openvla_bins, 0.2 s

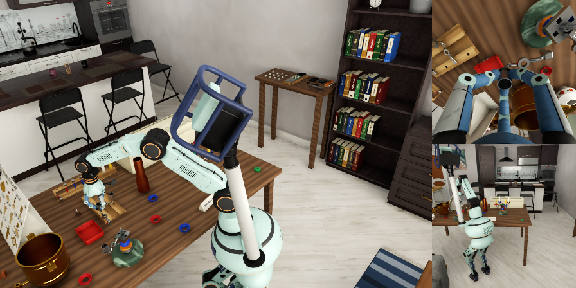R -555 291 1504, 3 84 54, -21 53 -82, 20, tips 0 -16 146, 15 9 146, -17 10 145. Base. Camera 1230, -6 -85 -52

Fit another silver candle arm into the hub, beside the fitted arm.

128 132 111 127 104 114 10 128 128 128 128 128 128 128 128 128 128 128 128
